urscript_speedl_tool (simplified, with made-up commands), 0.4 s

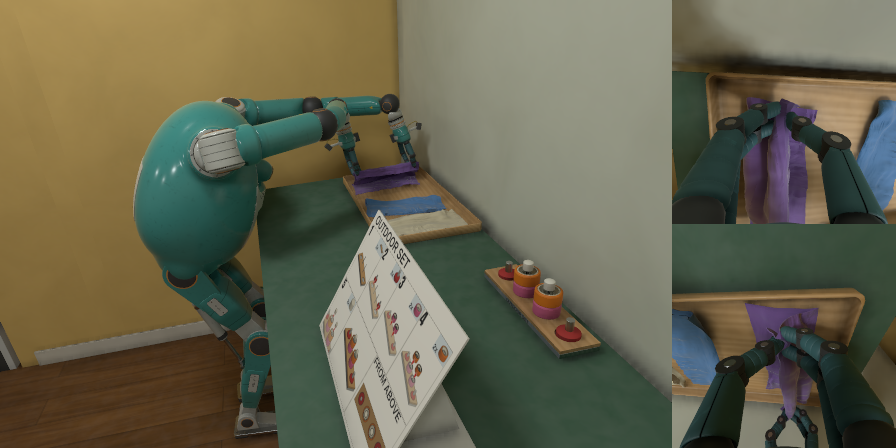R 23 589 1664, 22 97 -7, -17 11 98, 0, tips 0 -8 146, 12 3 147, -12 4 147. L 237 590 1701, 32 94 -10, 16 -16 -97, 1, tips 0 6 146, 12 -9 148, -12 -14 146. Base. Camera 667, -4 43 90, 100 9 0

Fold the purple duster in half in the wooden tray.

right: speedl(in_tool([0.010, -0.041, 0.038, 0.18, 0.00, -0.02]), a=5)
right: rq_move(254)
right: set_thumb([0.000, 0.000, 0.000])
right: set_index([0.000, 0.000, 0.000])
right: set_middle([0.000, 0.000, 0.000])
left: speedl(in_tool([-0.016, 0.037, 0.038, -0.14, -0.02, -0.01]), a=5)
left: rq_move(255)
left: set_thumb([0.000, 0.000, 0.000])
left: set_index([0.000, 0.000, 0.000])
left: set_middle([0.000, 0.000, 0.000])
set_base([0.000, 0.000, 0.000])
